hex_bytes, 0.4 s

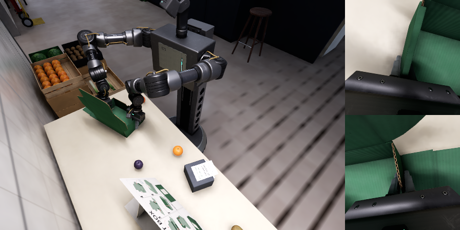R -459 903 797, -17 94 -28, -87 0 49, 12. L -230 902 690, -13 96 -25, -85 2 53, 10. Base. Camera 921, 0 75 66, 100 -1 0

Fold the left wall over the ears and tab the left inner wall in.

83E8067CF7F68B3803E308047FC8037FB80D7FEEC2800800800
